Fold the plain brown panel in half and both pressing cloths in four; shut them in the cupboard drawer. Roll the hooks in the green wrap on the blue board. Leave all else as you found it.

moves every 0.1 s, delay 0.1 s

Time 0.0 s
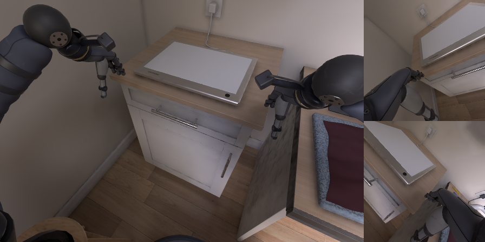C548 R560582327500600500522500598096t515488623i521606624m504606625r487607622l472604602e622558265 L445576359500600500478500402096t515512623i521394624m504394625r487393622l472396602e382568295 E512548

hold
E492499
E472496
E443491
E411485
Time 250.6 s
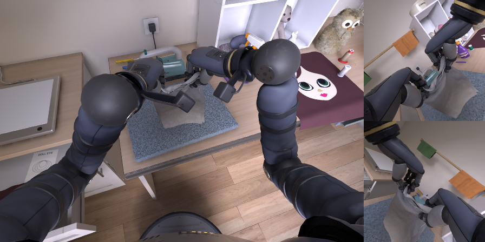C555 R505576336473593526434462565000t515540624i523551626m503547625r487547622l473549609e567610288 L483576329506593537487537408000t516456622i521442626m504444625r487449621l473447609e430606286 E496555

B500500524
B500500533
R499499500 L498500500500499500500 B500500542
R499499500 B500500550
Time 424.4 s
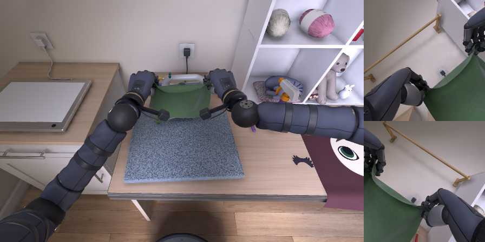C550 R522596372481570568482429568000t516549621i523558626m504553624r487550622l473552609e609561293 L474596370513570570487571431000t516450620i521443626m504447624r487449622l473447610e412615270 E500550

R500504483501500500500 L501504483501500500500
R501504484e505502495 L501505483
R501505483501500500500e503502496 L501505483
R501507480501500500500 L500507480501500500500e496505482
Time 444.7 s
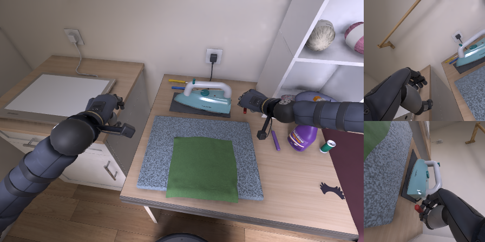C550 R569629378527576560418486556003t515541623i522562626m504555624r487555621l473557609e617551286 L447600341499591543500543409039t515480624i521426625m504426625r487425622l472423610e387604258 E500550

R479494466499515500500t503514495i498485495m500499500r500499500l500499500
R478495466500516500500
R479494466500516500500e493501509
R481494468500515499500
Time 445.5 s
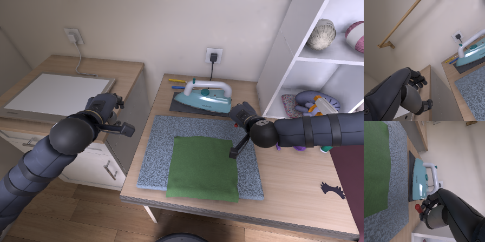C550 R557624356545576547440486579002t515541623i521562626m504555624r487553621l473555609e615550288 L447599341499590543500543410039t515480624i521426625m504426625r487425622l472423610e387604259 E500550

R499500499500501500500
R490501490500506499500
R480502480500511499500
R475503475500514499500
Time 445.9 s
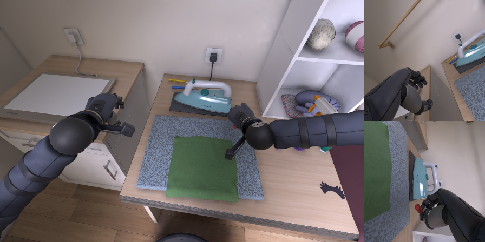C550 R554625353548576545445486582002t514541623i521562626m504555624r487553621l473555609e613551290 L447599341499590543499543410039t515480624i521426625m504426625r487425622l472423610e387604259 E500550

R475503475500515499500t504515494
R476503475500515499500e465516524
R476502475501514499500e463517522
R476502475501514499500e461520519
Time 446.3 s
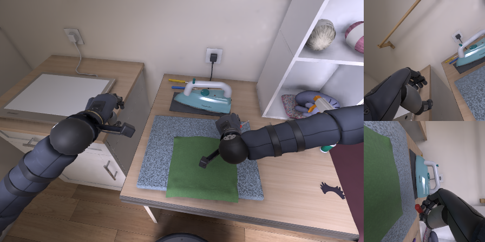C550 R544626341557575533464486592002t515541623i521562626m504555624r487553621l473555609e601558300 L447600341499590543500543410039t515480624i521426625m504426625r487425622l472423610e387604258 E500550

R476503475500514499500e461524515
R476502476500514499500e460522513
R476504477500514499500e447494521
R477506479500514499500e434469525
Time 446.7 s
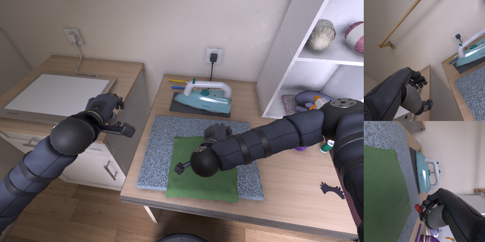C550 R534628330563575521483486598002t515541623i521562626m504555624r487553621l473555609e585567307 L447600341499590543500543409039t515480624i521426625m504426625r487425622l472423610e387604258 E500550

R477506482500514498500e433467519
R478508482500515498500e440479510
R478510482500515499500e445491503
R478510482500514500500e452496499
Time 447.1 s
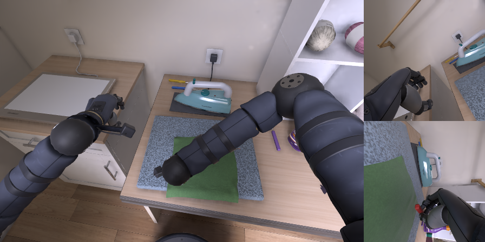C550 R524631322568573508504486599002t515541623i521562626m504555624r487553621l473555609e558557315 L448600341499590543500543410039t515480624i521426625m504426625r487425622l472423610e388604258 E500550

R477510482500514500500e457500496
R477510482499514500500e461502494
R478510482499514499500t505515495i499483494e467505493
R486510488500509499500e478508494
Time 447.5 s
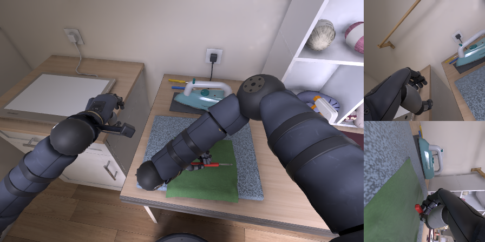C550 R514635313568573493524486596002t515541623i521562626m504555624r487553621l473555609e539556313 L447600341499590543500543410039t515480624i521426625m504426625r487425622l472423610e388604258 E500550

R495510495500503500500e493509497
R500510499t504514494m500498499
R500509500
R499506499
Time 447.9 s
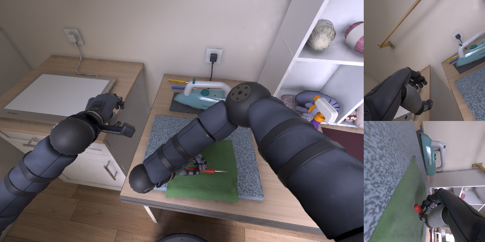C550 R512639311568572490529486595002t516541623i521562626m504554623r487553621l473555609e533560311 L447600341499590543500543410039t515480624i521426625m504426625r487425622l472423610e387604258 E500550

hold
hold
hold
hold
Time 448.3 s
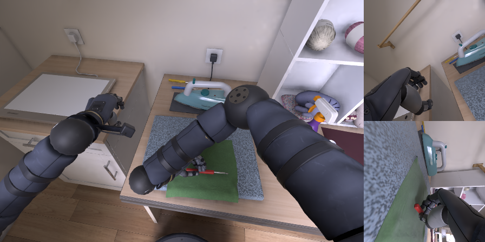C550 R511641311568572490529486595002t516541623i521562626m504553623r487553621l473555609e533561311 L447600341499590543500543410039t515480624i521426625m504426625r487425622l472423610e387604258 E500550

hold
R500502500
R501504500
R501505500e502507499
R500504500
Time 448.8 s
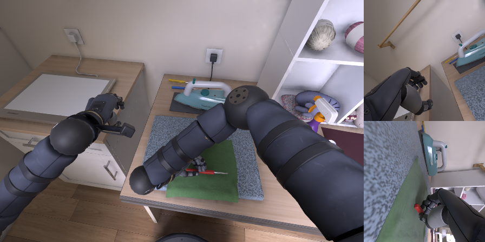C550 R512641311568572490529486595002t516541623i521562626m504553623r487553621l473555609e533562311 L447600341499590543500543410039t515480624i521426625m504426625r487425622l472423610e387604258 E500550

R500503500
R500501500
hold
hold
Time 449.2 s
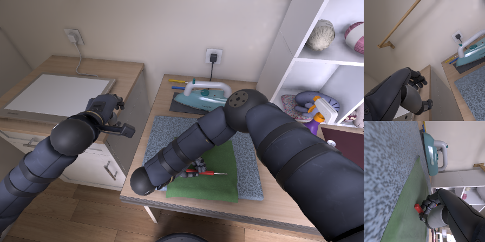C550 R512643311568572490529486595002t516541623i521562626m504553623r487553621l473555609e533564311 L447600341499590543500543409039t515480624i521426625m504426625r487425622l472423610e387604258 E500550

hold
Rt503510496i499487495
Rt501503499i500495499
Rt500499500i500501500m500501500r500501500l500501500
Rt500498500i500503500m500503500r500503500l500503500
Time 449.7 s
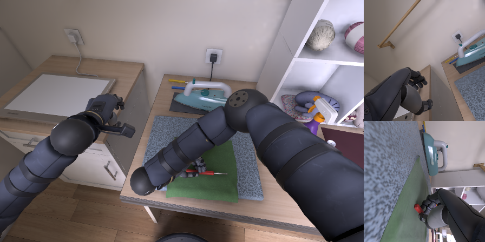C550 R512643311568572490529486595003t516540623i521562626m504553623r487553621l473555609e533564311 L447600341499590543500543410039t515480624i521426625m504426625r487425622l472423610e387604258 E500550

hold
hold
Rt500496500i500503500m500505501r500505500l500505500
Rt500492501m500509502r500510500l499510500
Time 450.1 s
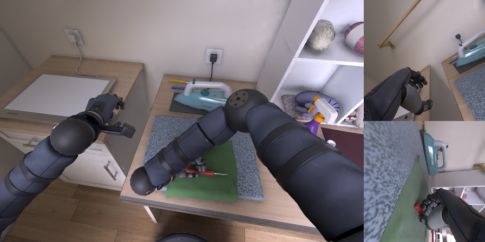C550 R512643311568572490529486595007t516538623i521565626m504556623r487556621l473558609e533564311 L447600341499590543500543410039t515480624i521426625m504426625r487425622l472423610e387604258 E500550

Rt499491501i500501500r500510500l500508500
Rm500506501l500506500
hold
Rt500498500i500499499
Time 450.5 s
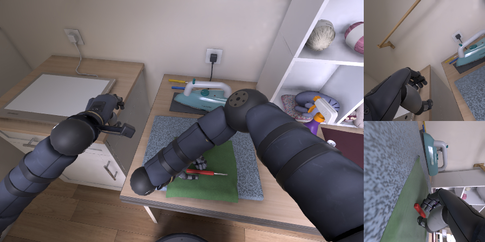C550 R512643311568572490529486595021t515529624i522567626m504565625r487566621l473567609e533564311 L447600341499590543500543410039t515480624i521426625m504426625r487425622l472423610e387604258 E500550

R500499500i500500499m500501500l500501500
R500493500
R500486501t500499500m500501500r500501500l500501500e499488502
R500483501e499482503
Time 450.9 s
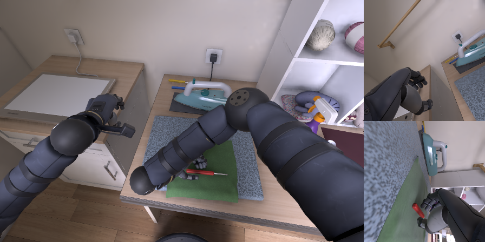C550 R512641311568572490529486595024t515527624i522567625m504566625r487567621l473569609e533563311 L447600341499590543500543410039t515480624i521426625m504426625r487425622l472423610e387604258 E500550

R501482502500501501500e501482503
R510483507502505505500e518486506
R522484513505508509500t500499500i499501500m500501500l500501500e537487509
R528485516507510511500e542485508
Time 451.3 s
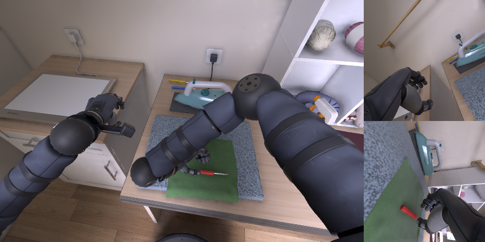C550 R515633313564576488534485593025t515527624i521567625m504567625r487568621l473570609e537556313 L448600341499590543500543410039t515480624i521426625m504426625r487425622l472423610e388604258 E500550

R528484516507510511500e539482505
R527484516506510511500e540480503
R527485515506510511500r500501500e543481500
R527485516507510511500
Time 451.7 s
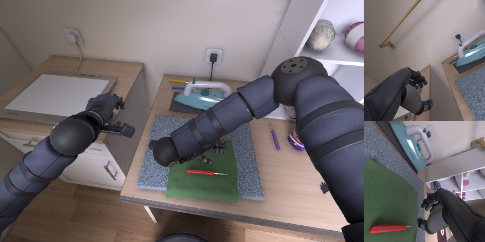C550 R526627320549587488550484585026t515526624i521568625m504568625r487568621l473570609e554548315 L447600341499590543500543410039t515480624i521426625m504426625r487425622l472423610e387604258 E500550

R527485516507510511500e539477495
R528485515506511511500e534471492
R527486515506511510500
R528493514506511508500
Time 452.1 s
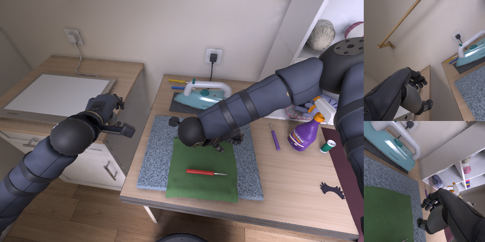C550 R536621327532594491565485575026t515526624i521568625m504568625r487569622l473570609e571538313 L447600341499590543500543409039t515480624i521426625m504426625r487425622l472423610e387604258 E500550

R531501514506513506500
R532506514505514504500
R532506514505513503500
R531505514505513503500
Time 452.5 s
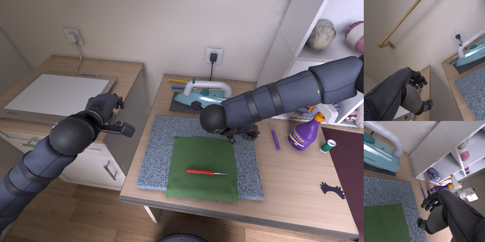C550 R549621333522597494579486560026t515526624i521568625m504568625r487569622l473570609e584537309 L447599341499590543499543410039t515480624i521426625m504426625r487425622l472423610e387604258 E500550

R531505514505514504500
R531506513506514504500
R531506513506513504500
R531506514505513504500
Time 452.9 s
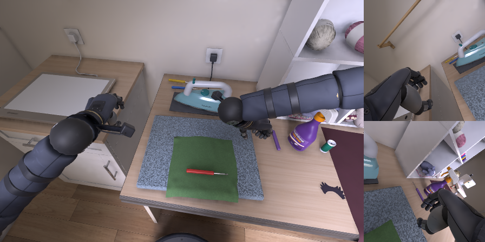C550 R564624340515599498591487539026t515526624i521568625m504568625r487569622l473570609e597540303 L447599341499590543500543410039t515480624i521426625m504426625r487425622l472423610e387604258 E500550

R531505514505514504500
R531505513506514504500
R531505513506513503500
R531506513505513503500e511503492
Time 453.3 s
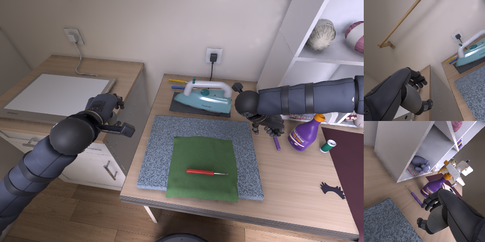C550 R575626345510599503597490521026t515526624i521568625m504568625r487569622l473570609e603542299 L447599341499590543500543410039t515480624i521426625m504426625r487425622l472423610e387604258 E500550

R530507513505513504500
R527511510504511503500
R523516507503508501500
R522519506502506500500
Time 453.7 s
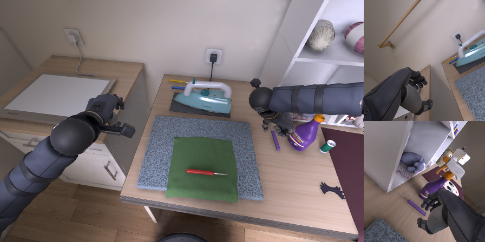C550 R588631350506600508600494504026t515526624i521568625m504568625r487569622l473570609e608545296 L447600341499590543500543410039t515480624i521426625m504426625r487425622l472423610e387604258 E500550

R521520505501506501500
R521519505501507501500
R520517505502506500500
R513511503502504500500
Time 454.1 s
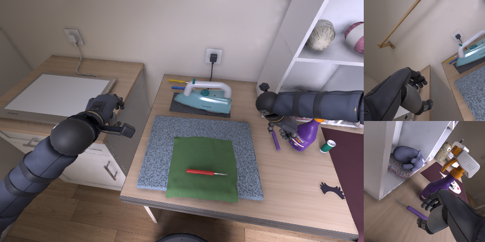C550 R597639352506599509600495494026t515526624i521568625m504568625r487569622l473570609e608550295 L447600341499590543500543410039t515480624i521426625m504426625r487425622l472423610e387604258 E500550

hold
R500500500500500500500
hold
hold
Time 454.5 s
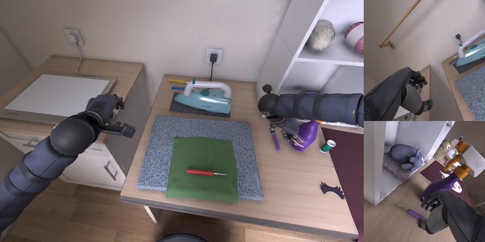C550 R599641353506599510600495492026t515526624i521568625m504568625r487569622l473570609e609552295 L447600341499590543500543410039t515480624i521426625m504426625r487425622l472423610e387604258 E500550

R500505499
R500511499r500499500
R500514500t501504499i500498500m500499500
R499513501t500501500r500498500l500499500
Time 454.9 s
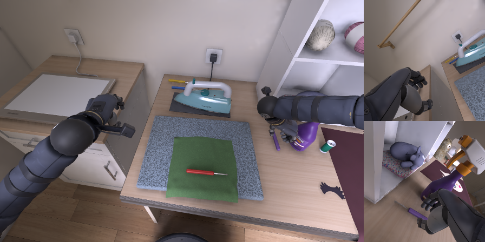C550 R599645353506599510600495492025t515527624i521567625m504568625r487568621l473570609e608554295 L447600341499590543500543410039t515480624i521426625m504426625r487425622l472423610e387604258 E500550

R499512500t501505499r500499500
R500509500t501511498i500495499m500497500e498509501
R500505500t500501500i500499500m500499500e501507498
Rt499495501i500501500
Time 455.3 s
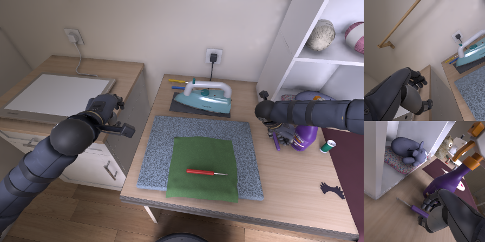C550 R599649353506599510600495492015t516534623i521564625m504566625r487567621l473570609e607557296 L447600341499590543500543410039t515480624i521426625m504426625r487425622l472423610e387604258 E500550

hold
Rt500501501i500497500m500496500r500496500l500496500
Rr500495500
Rm500496500r500495500l500495500
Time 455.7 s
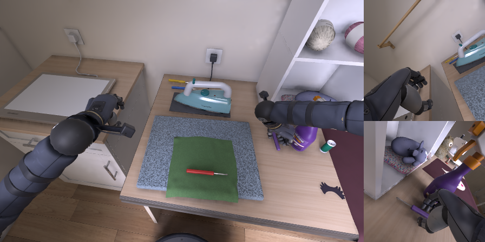C550 R599649353506599510600495492019t515530624i521564625m504564625r487565622l473567609e607558295 L447600341499590543500543410039t515480624i521426625m504426625r487425622l472423610e387604258 E500550

Rt500504500i500496500m500495500r500495500l500495500
Rt500504500r500495500l500495500
Rt500504500i500496500m500495500r500495500l500495500
Rt500499500i500496500m500501500r500495500l500495500
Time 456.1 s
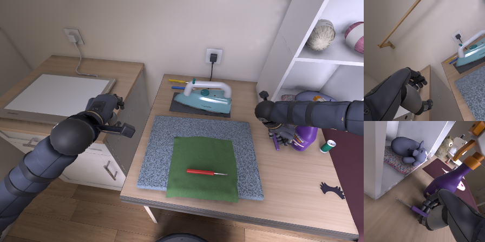C550 R599649353506599510600495492011t515533625i521560625m504559625r487559622l473561609e607558295 L447600341499590543500543410039t515480624i521426625m504426625r487425622l472423610e387604258 E500550

Rt500505498i500499499m500499499l500496500
Rt501513495i500496498m500498498r500499499
Rt501521493i500493497m500495498r500498499
Rt501520493i500490496
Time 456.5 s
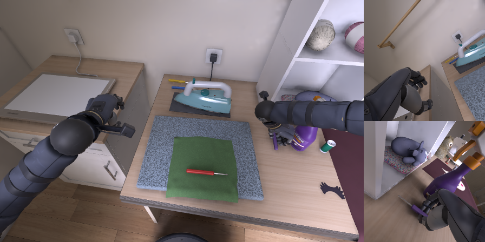C550 R599649353506599510600495492008t516535624i521560625m504558625r487556622l473557609e607558295 L447600341499590543500543410039t515480624i521426625m504426625r487425622l472423610e387604258 E500550

hold
Rt500517494i499489496m500495498r501497499
hold
hold
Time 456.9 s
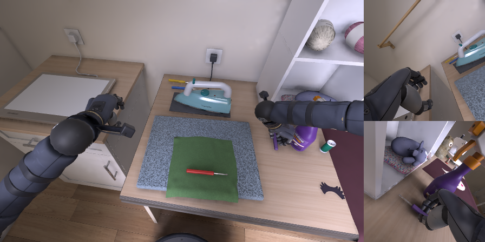C550 R599649353506599510600495492007t516536624i520560625m504558625r487556622l473557609e607558295 L447600341499590543500543410039t515480624i521426625m504426625r487425622l472423610e387604258 E500550

hold
hold
hold
Re503505496
Re506514492
